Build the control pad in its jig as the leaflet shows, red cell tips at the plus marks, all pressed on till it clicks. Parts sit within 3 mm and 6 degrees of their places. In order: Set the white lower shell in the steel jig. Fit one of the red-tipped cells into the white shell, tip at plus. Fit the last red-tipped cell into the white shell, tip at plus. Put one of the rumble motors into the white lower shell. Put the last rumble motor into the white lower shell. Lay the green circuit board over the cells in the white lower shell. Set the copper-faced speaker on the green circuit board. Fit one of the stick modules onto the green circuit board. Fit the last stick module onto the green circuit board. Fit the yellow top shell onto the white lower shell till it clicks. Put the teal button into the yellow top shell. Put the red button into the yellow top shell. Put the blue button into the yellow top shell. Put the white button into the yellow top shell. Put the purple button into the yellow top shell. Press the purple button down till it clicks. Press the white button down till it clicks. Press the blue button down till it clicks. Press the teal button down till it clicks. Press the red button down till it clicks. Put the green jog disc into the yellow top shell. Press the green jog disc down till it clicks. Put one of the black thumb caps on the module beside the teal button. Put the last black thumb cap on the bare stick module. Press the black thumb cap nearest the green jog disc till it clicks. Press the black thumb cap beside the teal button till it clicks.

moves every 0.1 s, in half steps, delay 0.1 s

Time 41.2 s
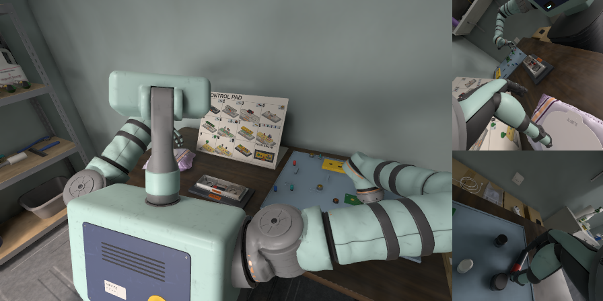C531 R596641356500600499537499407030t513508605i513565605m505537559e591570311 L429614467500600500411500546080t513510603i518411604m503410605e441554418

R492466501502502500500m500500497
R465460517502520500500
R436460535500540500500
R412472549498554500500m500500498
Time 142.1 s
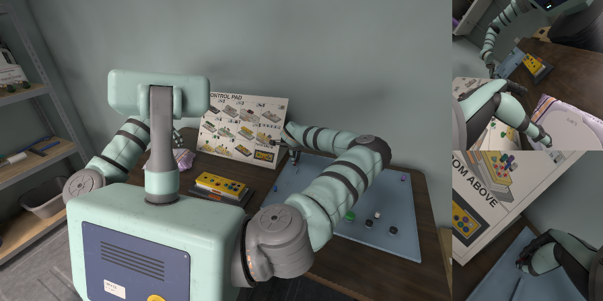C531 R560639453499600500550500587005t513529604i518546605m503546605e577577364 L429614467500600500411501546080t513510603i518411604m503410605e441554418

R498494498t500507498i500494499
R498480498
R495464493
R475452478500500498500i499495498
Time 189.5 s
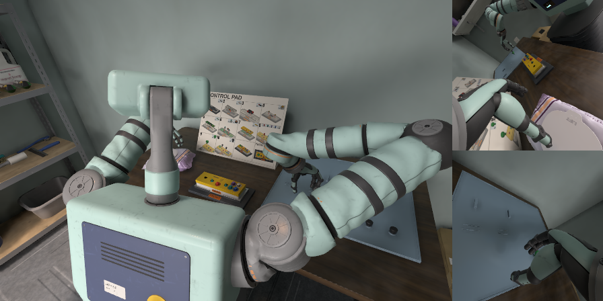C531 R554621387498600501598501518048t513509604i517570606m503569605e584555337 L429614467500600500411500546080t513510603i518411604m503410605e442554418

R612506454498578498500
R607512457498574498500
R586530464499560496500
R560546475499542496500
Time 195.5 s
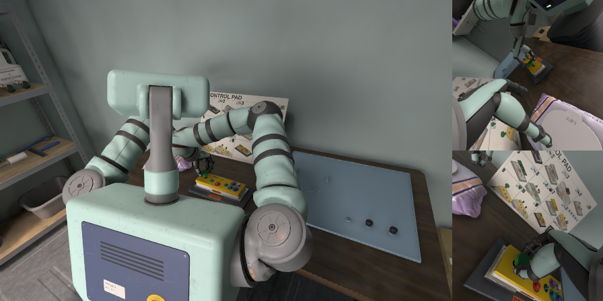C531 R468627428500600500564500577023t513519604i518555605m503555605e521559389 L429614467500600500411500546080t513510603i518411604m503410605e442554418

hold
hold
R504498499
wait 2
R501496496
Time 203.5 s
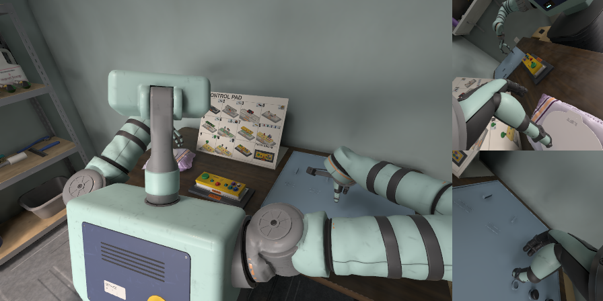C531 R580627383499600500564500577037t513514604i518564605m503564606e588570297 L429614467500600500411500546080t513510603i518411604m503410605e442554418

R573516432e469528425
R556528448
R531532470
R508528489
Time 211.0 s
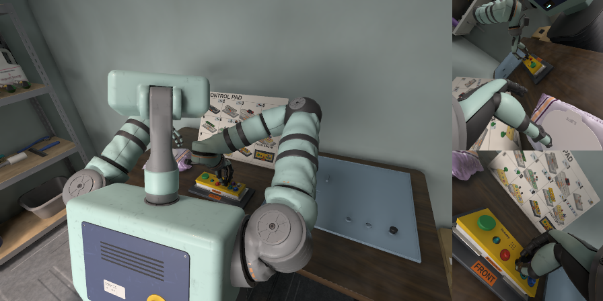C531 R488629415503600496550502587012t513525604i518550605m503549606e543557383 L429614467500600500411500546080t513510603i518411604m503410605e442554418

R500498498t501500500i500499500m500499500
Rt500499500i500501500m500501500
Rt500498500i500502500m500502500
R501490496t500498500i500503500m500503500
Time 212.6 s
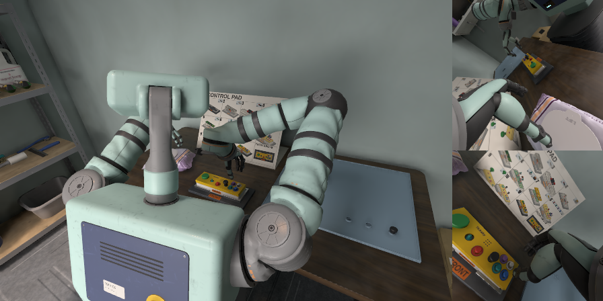C531 R501618411503600496551502586036t512515604i517564605m503564605e553550374 L429614467500600500411500546080t513510603i518411604m503410605e442554418

R629504465500504500500
R629504463500506500500
R627504460500506500500
R626504456500506498500
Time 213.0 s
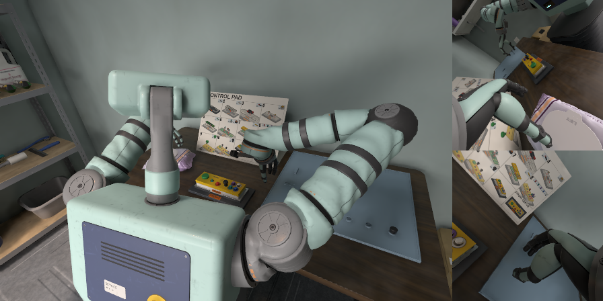C531 R529619404501600497554502584037t512515604i517564605m503564605e576553353 L429614467500600500411500546080t513510603i518411604m503410605e442554418

R625504452500506498500
R621504447502506500500
R618504443502506500500
R616502439500506498500
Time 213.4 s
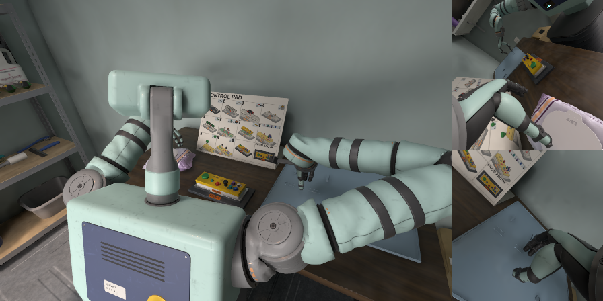C531 R556621394500600498557501582037t512515604i517564605m503564605e589562322 L429614467500600500411500546080t513510603i518411604m503410605e442554418

R613502436500506498500
R611502432500506500500
R610502429500506500500e468538392
R608504427500506498500e465540412
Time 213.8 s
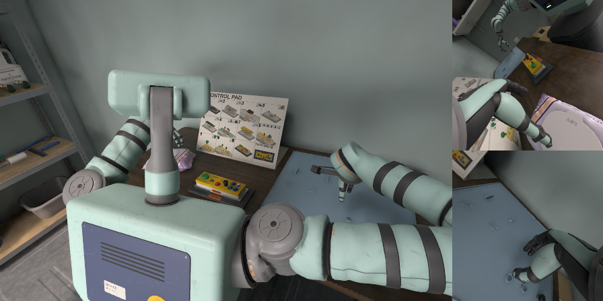C531 R582622379500600499560501580037t512515604i517564605m503564605e587571291 L429614467500600500411500546080t513510603i518411604m503410605e441554418

R601506430502506498500
R595512435
R572530448500504498500e478490472
R547544467e491476495
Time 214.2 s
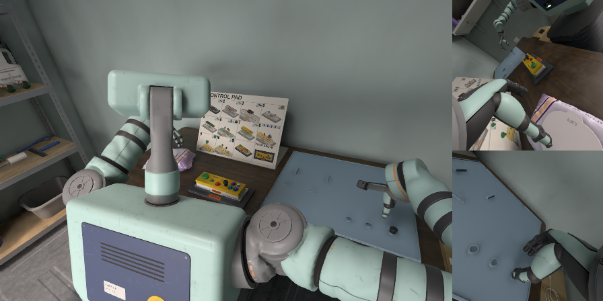C531 R604626365500600500563500578037t512515604i517564605m503564605e578578273 L429614467500600500411500546080t513510603i518411604m503410605e441555418

R521544483e501476508
R503536494e506480515
R496520499500500500500e508488513
R496504499
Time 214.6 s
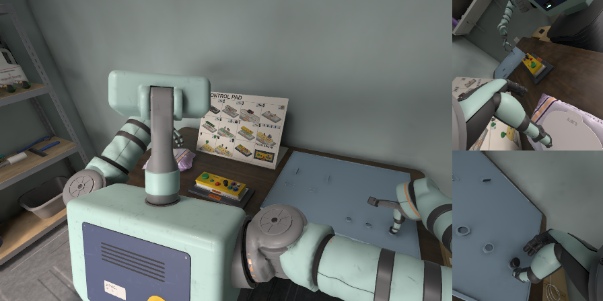C531 R608635362500600500564500577037t512515604i517564605m503564605e577573273 L429614467500600500411500546080t513510603i518411604m503410605e442555418

hold
hold
hold
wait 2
R496494501
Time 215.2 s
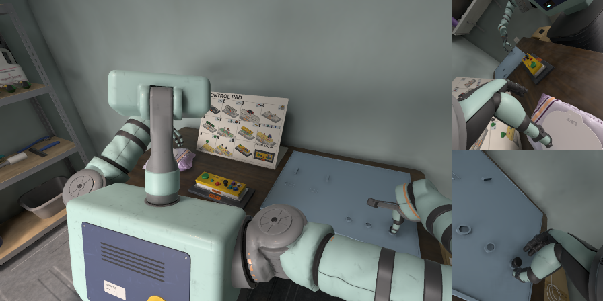C531 R608635362500600500564500577037t512515604i517564605m503564605e577573273 L429614467500600500411500546080t513510603i518411604m503410605e442555418

hold
hold
hold
R498502498t500506500i500495500m501495500
R496508497
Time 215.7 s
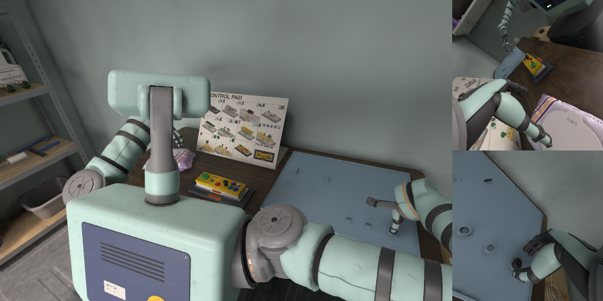C531 R608635362500600500564500577037t512515604i517564605m503564605e577573273 L429614467500600500411500546080t513510603i518411604m503410605e442555418

R496514497i500495500m500495500
R498514498t500504500i500495500m500495500
R498508498t500504500i500495500m500495500
R498504498t500504500i500495500m500495500
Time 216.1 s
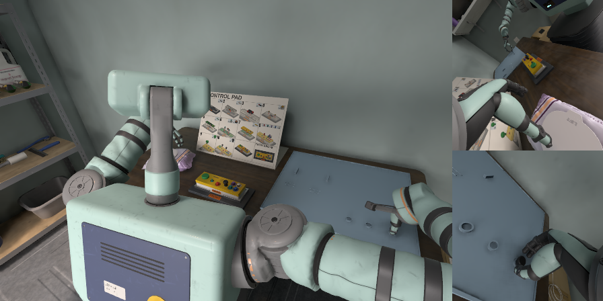C531 R608639362500600500564500577025t513520604i517558605m503558605e577573274 L429614467500600500411500546080t513510603i518411604m503410605e442555418

R498500500t500504500i500495500m500495500
Rt500504500i500495500m500495500
Rt500504500i500495500m500495500
Rt500499500i500499500m500495500
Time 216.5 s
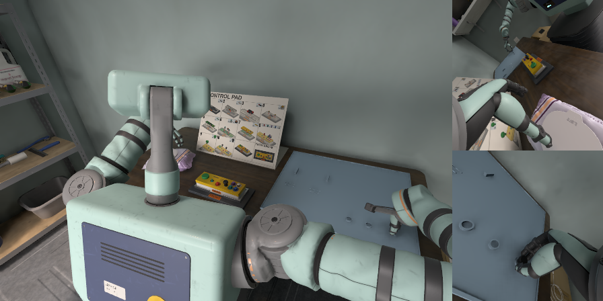C531 R608640362500600500564500577015t513524605i517552606m504552605e578573274 L429614467500600500411500546080t513510603i518411604m503410605e442555418

Rt500504499i500497499m500499499
Rt501509497i500495498m500499498
Rt501511497i500494498m500499498
Rm500498499
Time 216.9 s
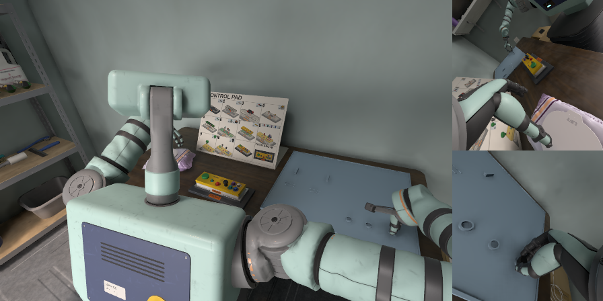C531 R608640362500600500564500577014t513525605i518551605m503551605e578573274 L429614467500600500411500546080t513510603i518411604m503410605e442555418

R498492498i500493498m500497499
R498478498t500508498i500494498
R494462501t500507498
R477444517i499495498
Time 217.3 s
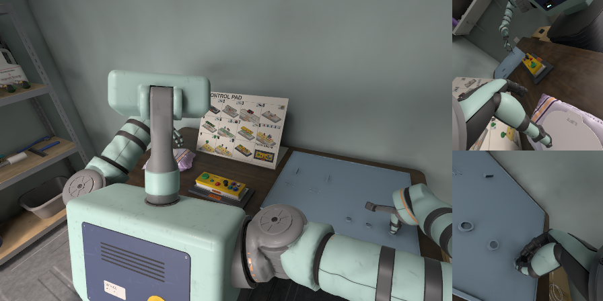C531 R608638362500600500564500577013t513526604i518551605m503551605e577573274 L429614467500600500411500546080t513510603i518411604m503410605e442555418

R454436538t501508498e515498520
R428454560e531496547
R411476578e545490576
R402488584t501510497i500494498
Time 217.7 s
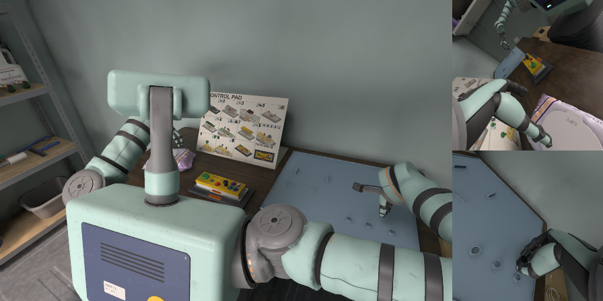C531 R598627370500600500564500577013t513525604i518551605m503551605e580572278 L429614467500600500411500546080t513510603i518411604m503410605e442555418

R400490584502500500500t501511497i500493498
R398490584m500497499
R397490582
R392492575m501496499
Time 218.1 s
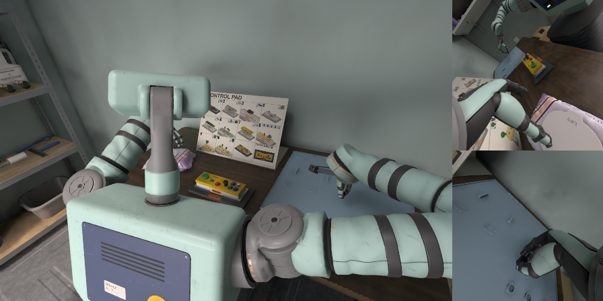C531 R577626389500600500564500577012t513526604i518551605m503551605e589568301 L429614467500600500411500546080t513510603i518411604m503410605e442555418

R388492570502500498500e496482649
R385490564
R380490557
R375492550
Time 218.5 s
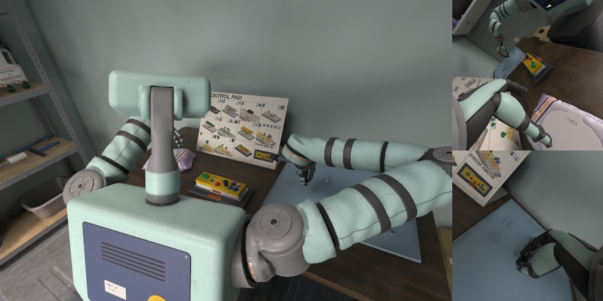C531 R553624405501600501564498577012t513526604i518551605m504551605e589564333 L429614467500600500411500546080t513510603i518411604m503410605e442554418

R374492542
R374492534
R370490529502498500500
R369492523
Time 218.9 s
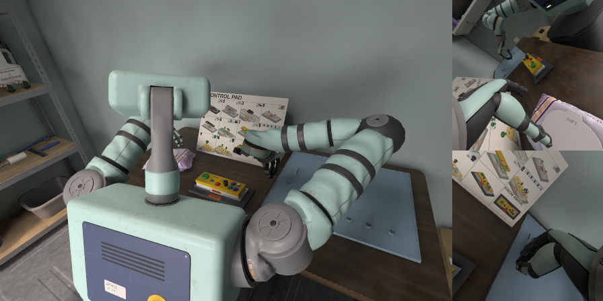C531 R526623415502600501564498576012t513526604i518551605m504551605e574561362 L429614467500600500411500546080t513510603i518411604m503410605e442554418

R370492517
R369492513
R371494513
R381498512
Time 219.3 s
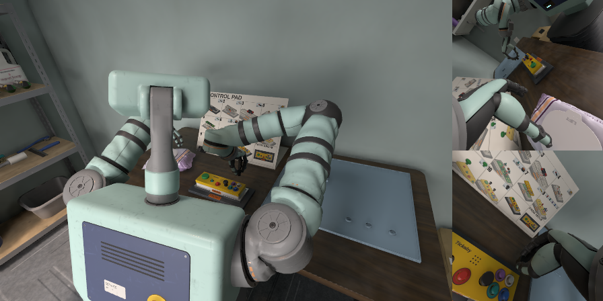C531 R497622419502600501564498577012t513526604i518551605m504551605e550558380 L429614467500600500411500546080t513510603i518411604m503410605e442554418

R397504511502500500500e408518535
R434514506
R471522502
R494516499
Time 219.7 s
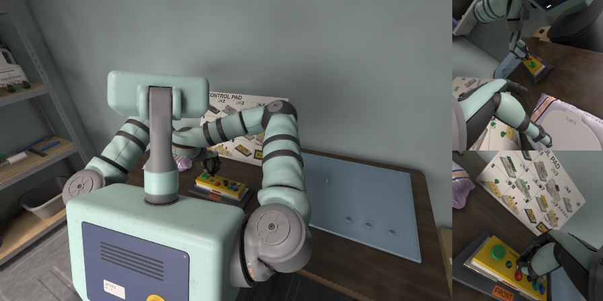C531 R475624422503600502564497576012t513526604i518551605m504551605e529560388 L429614467500600500411500546080t513510603i518411604m503410605e442554418

R500504498
R500498498
hold
hold
hold
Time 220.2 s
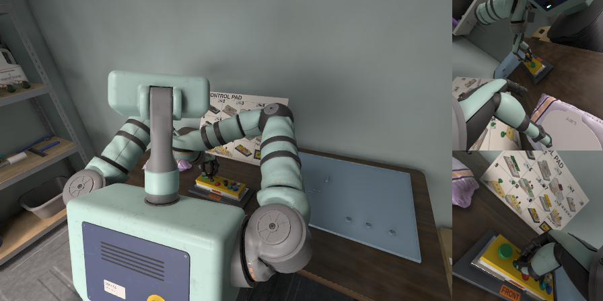C531 R474626422502600502564497577012t513526604i518551605m504551605e528561389 L429614467500600500411500546080t513510603i518411604m503410605e442554418

R505498497t502510497
hold
R503498496
Rt501507498i499494498m500497498
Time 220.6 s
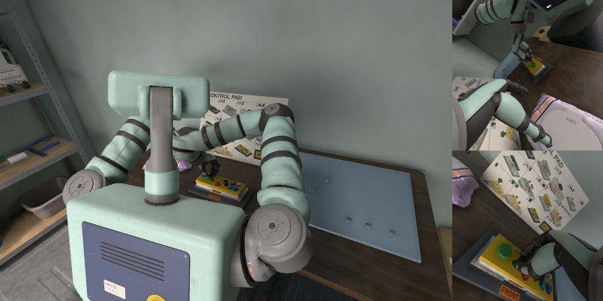C531 R474626422502600502564497577012t514526604i518551605m504551605e528561389 L429614467500600500411500546080t513510603i518411604m503410605e442554418

hold
Rm500497499
Ri499495498m500498499
R502498498
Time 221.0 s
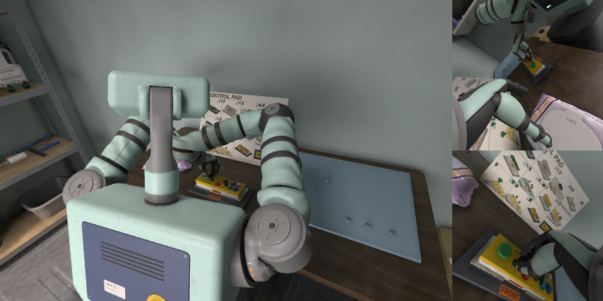C531 R474626422502600502564497577013t514525604i518551605m504551605e528561389 L429614467500600500411500546080t513510603i518411604m503410605e442554418

R502500498
R502502498
R502506498
R500508498
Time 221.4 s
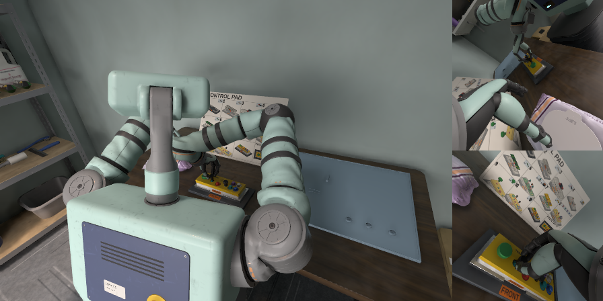C531 R475627422502600502564497577013t514525604i517551605m504551605e528562389 L429614467500600500411500546080t513510603i518411604m503410605e442554418

R500508498
hold
hold
Rt499508498
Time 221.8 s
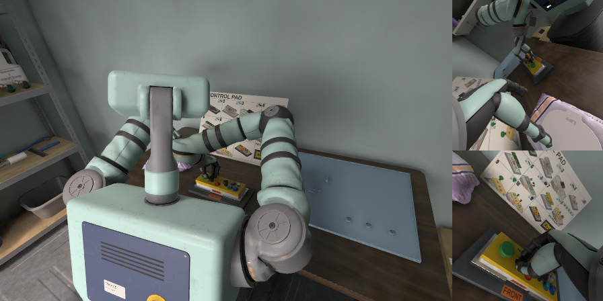C531 R475629422502600502564497577013t514525604i517551605m504551605e528563389 L429614467500600500411500546080t513510603i518411604m503410605e442554418

hold
Rt500504499i500497499m500499500
Rt501500500i500499500m500499500
R500498498t501499500i500501500m500501500
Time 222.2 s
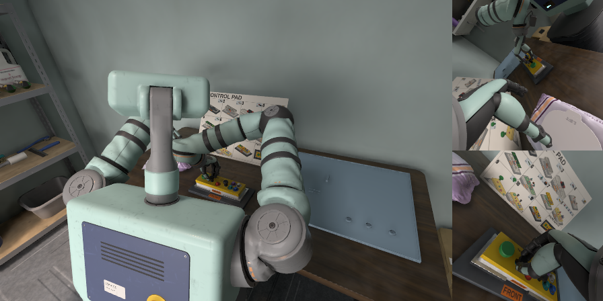C531 R475629422502600502564497577013t513525604i517551605m504551605e528563389 L429614467500600500411500546080t513510603i518411604m503410605e442554418

Rt501499500i500502500m500502500
R503494496t500498500i500502500m500503500
R503486496t500497500i500503500m500503500
R500480498t500497500i500504500m500504500
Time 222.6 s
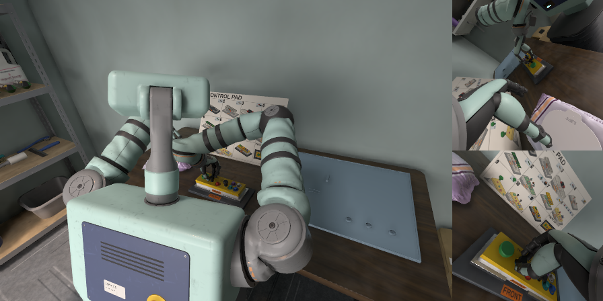C531 R475629422502600502564497577018t514523604i517553605m504553605e528563389 L429614467500600500411500546080t513510603i518411604m503410605e442554418

R500478498t499498500i500504500m500504500
R500480498
hold
hold
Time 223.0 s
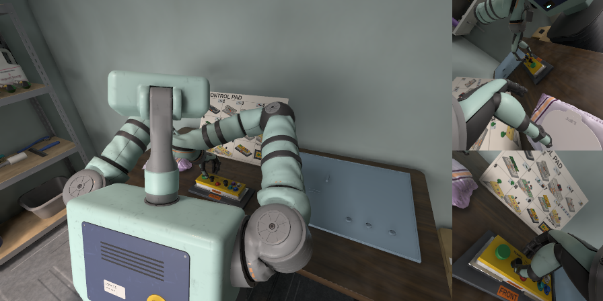C531 R475625422502600502564497577024t513521604i517557605m504557605e528560388 L429614467500600500411500546080t513510603i518411604m503410605e442554418

hold
R501496496500500502500t500506500i501495500m500495500
hold
Ri500495500m500495500
R500498498t500505500i500495500m500495500
